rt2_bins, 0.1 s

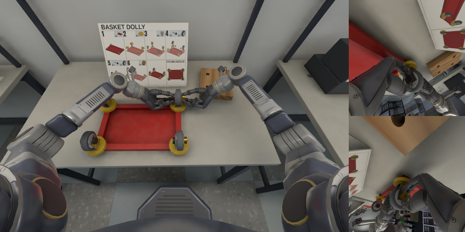R 535 -49 84, -4 100 -2, -18 -2 -98, 19, tips 13 27 124, 24 61 125, 6 61 125, -10 43 56, -22 42 51. L 533 14 86, 1 -100 0, -7 0 100, 18, tips 15 -30 124, 24 -64 125, 6 -63 125, -10 -43 56, -22 -42 51. Base. Head 0 57. Camera 104 0 598, 54 0 -84, 0 -100 0

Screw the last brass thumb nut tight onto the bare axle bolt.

0 128 128 128 126 154 127 244 128 128 128 128 128 128 128 128 128 128 128 128 128 128 128 128 128 128 128 110 128 246 128 128 128 128 128 128 128 128 128 128 128 128 128 128 128 128 128 128 128 128
